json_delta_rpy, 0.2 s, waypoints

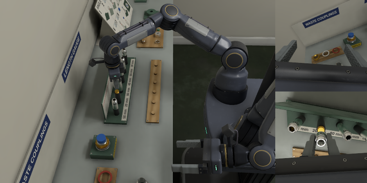R 589 -109 144, -1 0 -100, 24 -97 0, 24. L 322 343 321, 98 -7 -21, -15 -89 -43, 110. Base. Camera 373 743 1047, 9 -66 -74, -100 -8 -5

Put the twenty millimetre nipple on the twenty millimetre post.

{"right": {"position": {"x": 2.0, "y": 2.0, "z": 0.3}, "rotation": {"roll": 0.1, "pitch": -0.3, "yaw": 0.1}, "grip": 0.12}, "left": {"position": {"x": 0.1, "y": -0.8, "z": 0.2}, "rotation": {"roll": 0.0, "pitch": -0.1, "yaw": 0.0}}, "base": {"forward": -0.3, "left": -0.4, "turn_left": 0.0}}
